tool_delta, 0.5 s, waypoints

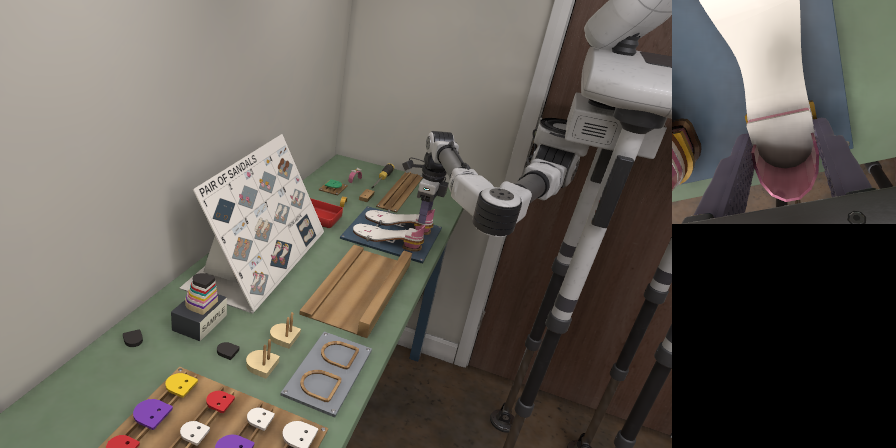R 338 703 1422, -1 100 0, 40 0 92, 45. Base. Camera 761, 5 47 88, 99 -11 0

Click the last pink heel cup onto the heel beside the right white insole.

R500500521501499500490 B500500500
